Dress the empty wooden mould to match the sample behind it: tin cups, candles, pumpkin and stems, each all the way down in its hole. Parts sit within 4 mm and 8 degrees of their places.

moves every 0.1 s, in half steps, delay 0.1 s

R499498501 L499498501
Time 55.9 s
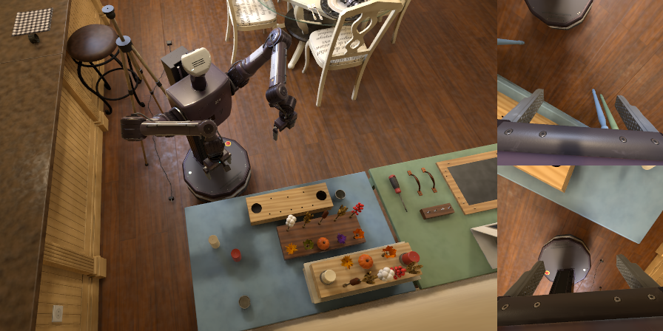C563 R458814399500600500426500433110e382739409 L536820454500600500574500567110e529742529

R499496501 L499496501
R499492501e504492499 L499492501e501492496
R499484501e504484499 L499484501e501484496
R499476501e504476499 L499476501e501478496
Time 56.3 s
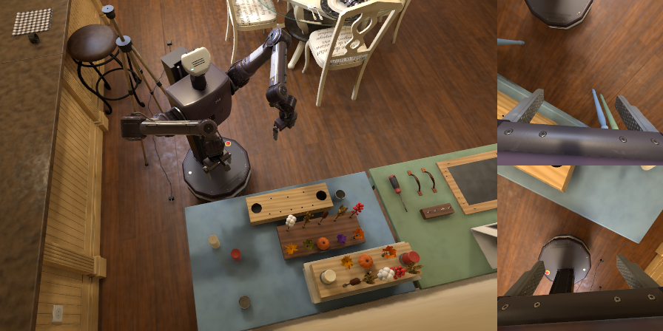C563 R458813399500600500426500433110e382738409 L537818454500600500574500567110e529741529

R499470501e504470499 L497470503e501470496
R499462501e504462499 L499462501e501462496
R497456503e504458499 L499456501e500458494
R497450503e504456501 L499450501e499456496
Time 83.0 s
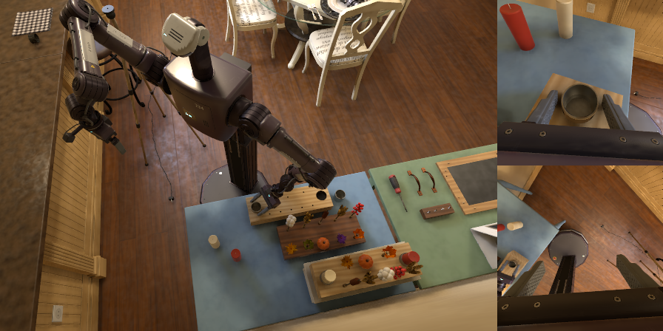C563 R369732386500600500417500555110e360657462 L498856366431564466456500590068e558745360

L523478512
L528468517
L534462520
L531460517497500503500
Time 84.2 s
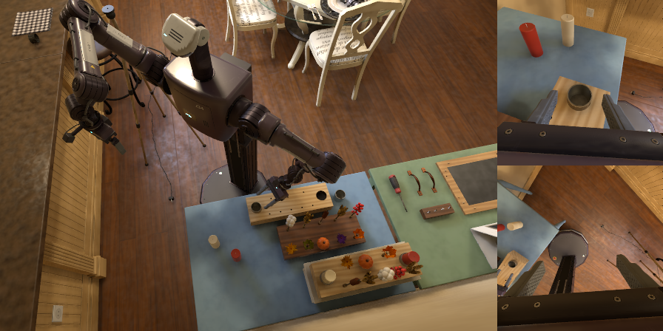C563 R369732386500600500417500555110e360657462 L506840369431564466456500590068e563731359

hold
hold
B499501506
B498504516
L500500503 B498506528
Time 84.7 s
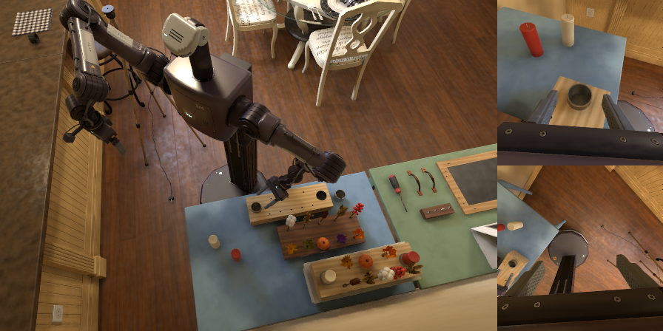C563 R371732384500600500415500553110e360657459 L508840370432564465454500589068e565731361

B497508539
B495510549
B494513557
B493514564
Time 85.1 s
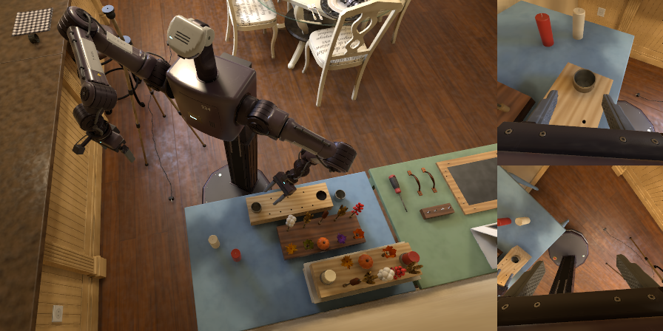C563 R383732372500600500410500543110e364657444 L521840376437564457444500583068e581731376

B492515570
B492516574
B492516576
B492516577
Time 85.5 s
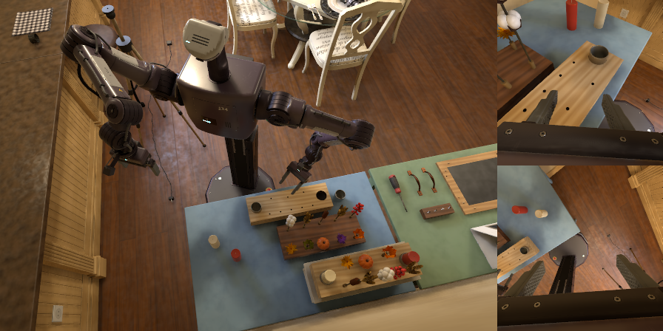C563 R408732356500600500402500522110e374657421 L542840389447564444427500568068e601731404

B492516576
B492515572
B492514567
B493513561
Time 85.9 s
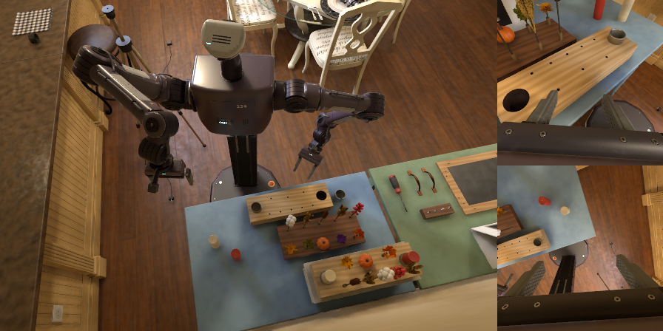C563 R441732345500600500400500497110e389657401 L562840411463564433412500548068e614731435

B495512553
B496510544
B497507534
B498504524
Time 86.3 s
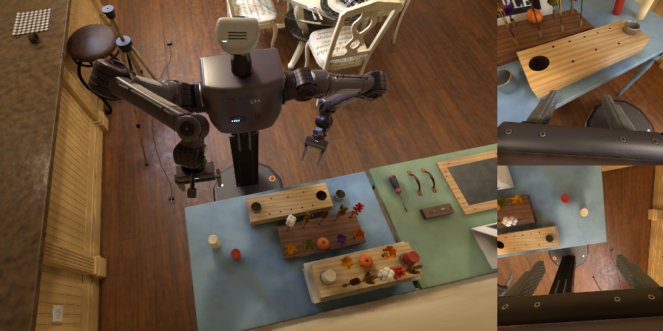C563 R460732342500600500401500483110e401657391 L571840424473564428406500535068e619731456

B499502512
hold
hold
hold
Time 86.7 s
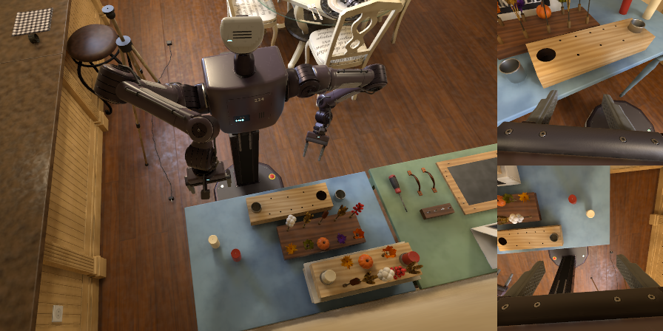C563 R462732342500600500402500481110e402657389 L571840426475564427406500533068e619731459

hold
L503500500500500500506
L511502492500504500500
L524506479501508499500
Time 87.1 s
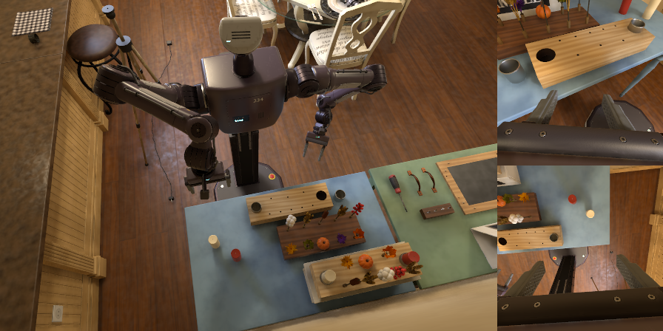C563 R462732342500600500402500481110e402657389 L572840426474564428406500533068e619730459

L543512464506512497500
L560514452509516497500
L570516451510520496500
L573514451511524494500
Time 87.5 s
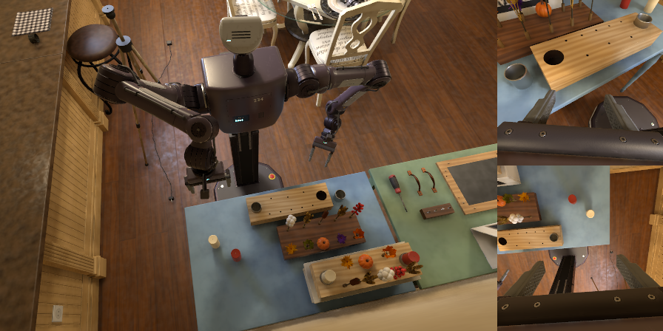C563 R462732342500600500402500481110e402657389 L583843417468568434410500543074e620722458

L573514451510526493500
L571516453507526496500
L568518450500526500500
L564520445494524503500
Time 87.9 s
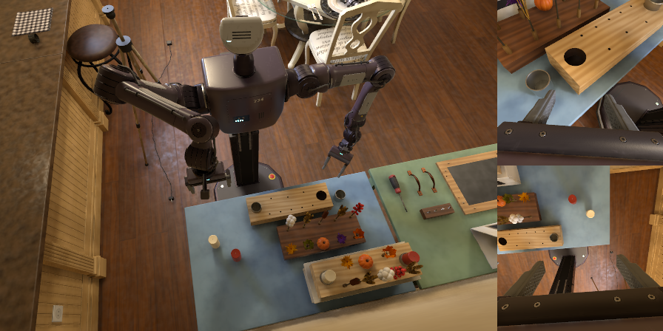C563 R462732342500600500402500481110e402657389 L601848404457572445422500562074e621722456

L559522443493522507500
L550524442491520508500
L533524454491516506500
L514520469493510504500
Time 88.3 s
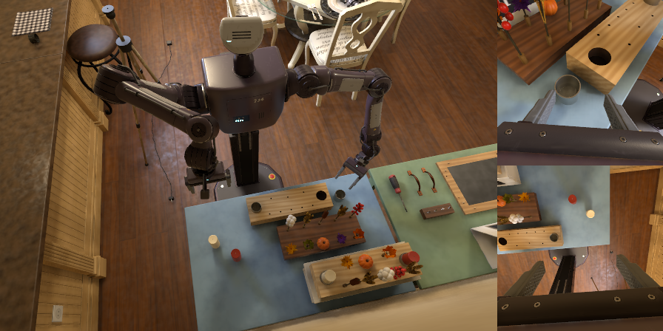C563 R463732342500600500402500481110e402657389 L612853393446566448431500572074e619735450

L502510484497506503500
L497502497
hold
hold
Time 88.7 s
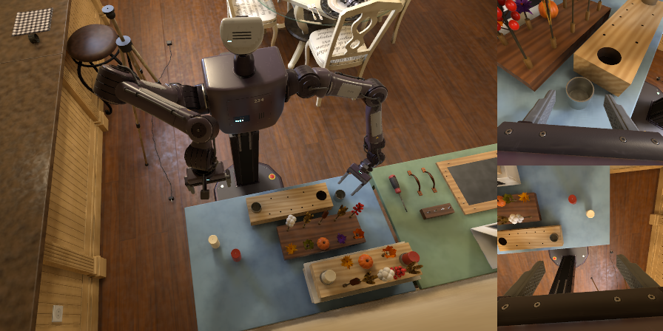C563 R462732342500600500402500481110e402657390 L613855390442564449434500575074e618739448

L492508494
L485518487
L478524483499498499500
L476526481
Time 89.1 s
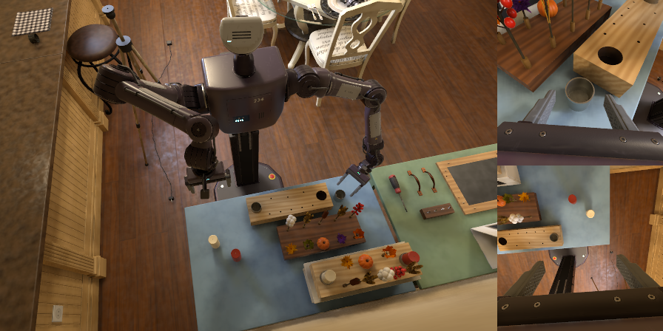C563 R463732342500600500402500481110e402657389 L610859387443564449433500575074e617742446

L478526483
L480520486
L489510491
L496502499
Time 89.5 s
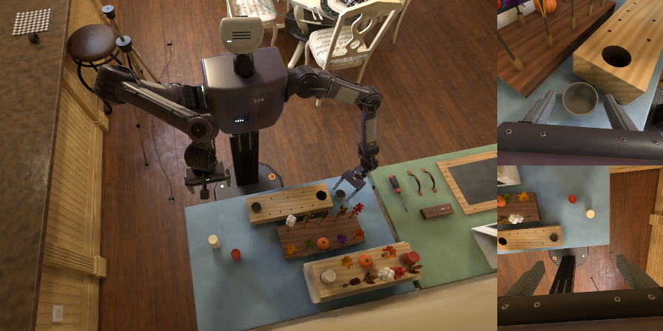C563 R462732342500600500402500481110e402657389 L606863384443564449433500574074e616747444

hold
L497498503501500499471
L499498501
L499498501
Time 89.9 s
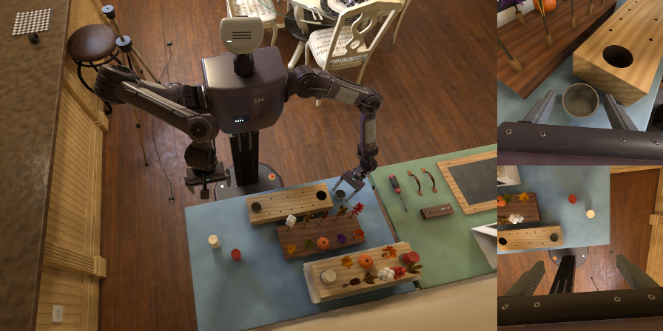C563 R462732342500600500402500481110e402657389 L607863384443565449433500574074e616746444

hold
hold
hold
hold
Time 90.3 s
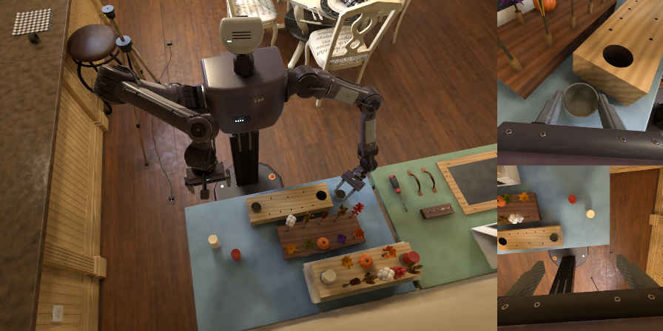C563 R462732342500600500402500481110e402657389 L607864384443565449433500574051e616746444

hold
L499498501500500500493
L499498501500500500504
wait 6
L497482500
L496464501
L496444501500498500500
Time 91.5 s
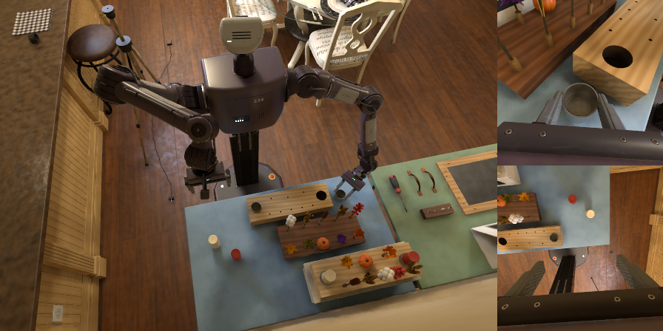C563 R463732342500600500402500481110e402657389 L607860384443565449433500574051e617743445

L490432501499494501500
L477422497499488501500
L462418495500486500500
L448436495500494500500
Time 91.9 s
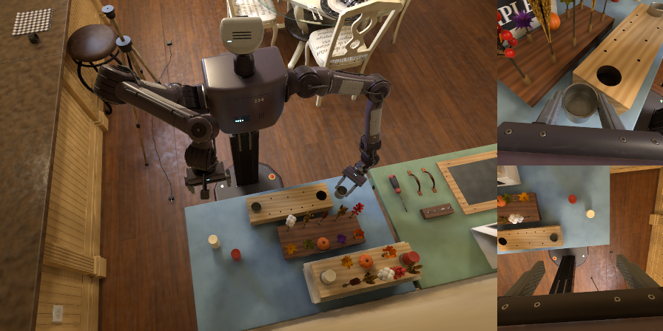C563 R463732342500600500402500481110e402657389 L602844383448565445427500569051e621727452

L435460497499506501500
L422490495499514501500
L421512494500516500500
L438524494500510500500
